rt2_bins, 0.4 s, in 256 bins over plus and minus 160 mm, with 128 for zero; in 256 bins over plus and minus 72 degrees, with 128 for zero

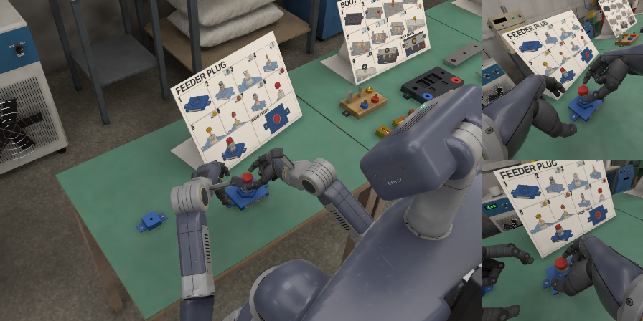R 541 -64 99, 46 54 -70, 77 -64 1, 31, tips 15 17 124, 13 82 126, 6 44 74, -10 41 66, -21 39 59. L 543 19 111, 2 -46 -89, -87 44 -24, 69, tips 15 -5 124, 24 -89 126, 6 -89 125, -10 -40 66, -22 -40 60. Base. Camera -155 479 1051, 57 -42 -71, -59 -81 0

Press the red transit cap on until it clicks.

0 97 93 160 128 128 128 109 128 121 128 132 130 129 128 128 128 128 128 128 128 128 128 127 128 129 128 128 128 69 128 128 128 128 128 128 128 128 128 128 128 128 128 128 128 128 128 128
